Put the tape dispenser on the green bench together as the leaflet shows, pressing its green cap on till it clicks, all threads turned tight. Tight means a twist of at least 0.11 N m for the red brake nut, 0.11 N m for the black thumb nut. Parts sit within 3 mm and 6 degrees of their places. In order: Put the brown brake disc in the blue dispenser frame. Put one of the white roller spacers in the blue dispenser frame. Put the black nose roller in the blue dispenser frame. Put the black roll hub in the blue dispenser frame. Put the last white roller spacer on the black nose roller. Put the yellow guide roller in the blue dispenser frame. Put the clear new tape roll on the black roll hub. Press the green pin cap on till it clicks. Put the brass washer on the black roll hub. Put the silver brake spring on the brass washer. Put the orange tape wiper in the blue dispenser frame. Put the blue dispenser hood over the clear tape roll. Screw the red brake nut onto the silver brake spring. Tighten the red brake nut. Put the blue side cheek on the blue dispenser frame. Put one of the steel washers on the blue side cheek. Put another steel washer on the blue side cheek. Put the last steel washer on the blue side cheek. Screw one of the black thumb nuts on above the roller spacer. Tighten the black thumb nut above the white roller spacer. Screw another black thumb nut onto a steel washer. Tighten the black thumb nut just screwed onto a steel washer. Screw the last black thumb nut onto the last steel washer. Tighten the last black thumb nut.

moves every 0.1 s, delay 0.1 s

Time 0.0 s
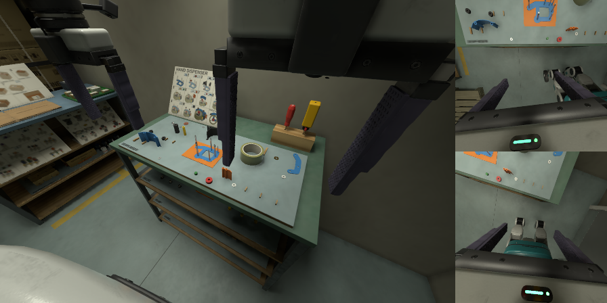C540 R516540284500600500594500466128e582484250 L432546330500600500594500466128e387490271 E520540

hold
B500500502
B500500507
B500500515
B500500522
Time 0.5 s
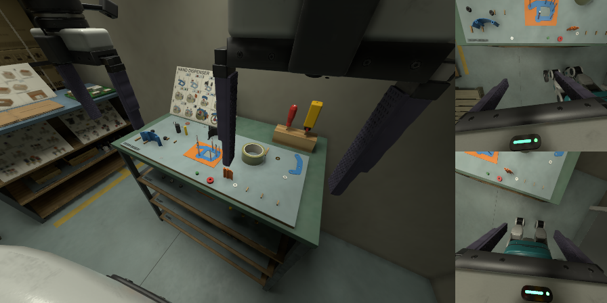C540 R516540284500600500594500466128e582484250 L432546330500600500594500466128e387490271 E520540

L499500500 B500500529
B500500536
R499500500 B500500543
L499500499 B500500549
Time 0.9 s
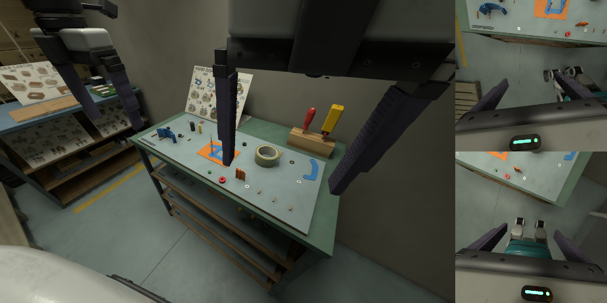C540 R516540284500600500594500466128e582484250 L432546330500600500594500466128e387490271 E520540

B500500555
B500500560
B500500564
B500500569
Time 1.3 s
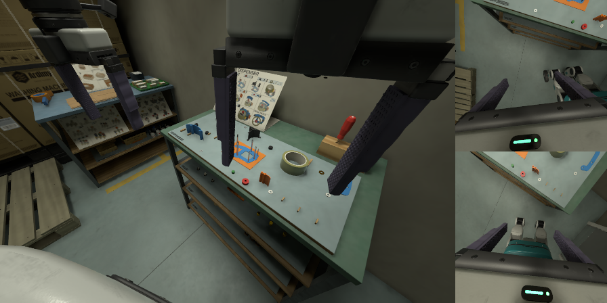C540 R516540284500600500594500466128e582484250 L431546330500600500594500466128e387491270 E520540

B500500573
B500500576
B500500578
B500500580
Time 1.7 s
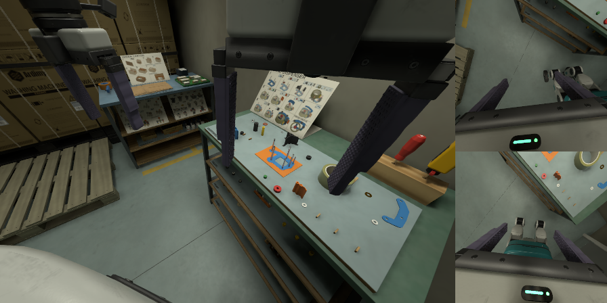C540 R516540284500600500594500466128e582484250 L431546330500600500594500466128e387491270 E520540

L499500500 B500500581
B500500582
B500500582
B500500581
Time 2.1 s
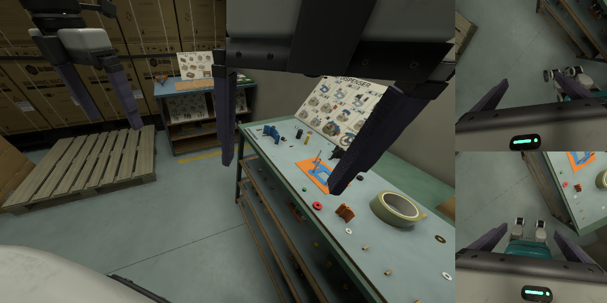C540 R516540284500600500594500466128e583484248 L431546330500600500594500466128e389491274 E520540

B500500579
B500500577
B500500574
B500500571
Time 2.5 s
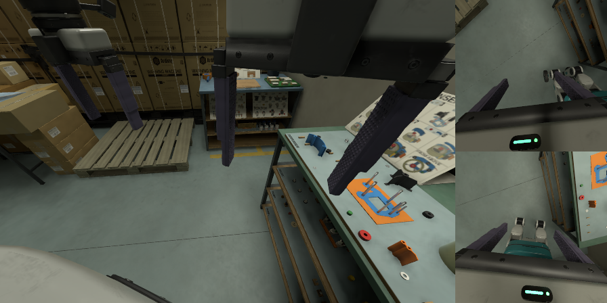C540 R516540284500600500594500466128e582484250 L431546330500600500594500466128e387491270 E520540

R500500500 B500500567
L501500500 B500500563
B500500558
B500500552
